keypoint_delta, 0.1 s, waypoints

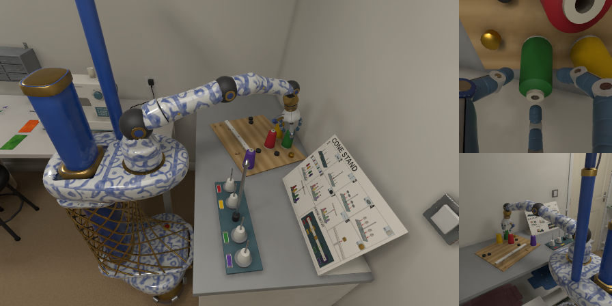R 379 649 945, 28 96 9, 9 -12 99, 61, tips 0 -39 147, 33 19 146, -33 20 147. Base. Camera 1603, 6 66 75, 100 -9 0

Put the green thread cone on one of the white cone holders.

R498516498502499506501500497i500500500m500500500 B500500500
